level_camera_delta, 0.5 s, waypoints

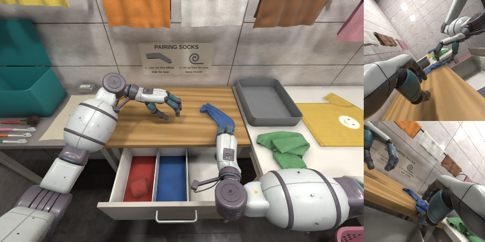R 157 539 376, 14 70 70, 14 -72 68, 46, tips 22 24 153, 30 91 155, 6 91 155. L -47 510 499, 50 87 0, -87 50 0, 36, tips 21 -30 153, 30 -86 154, 6 -86 154. Base. Head 0 48. Camera 1409, 0 74 67, 100 0 0

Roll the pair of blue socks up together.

R497503493500500500495t499503500i500499500m500498499 L500500500500500500501t500500501i500500500m500500500 B500500500 E500499
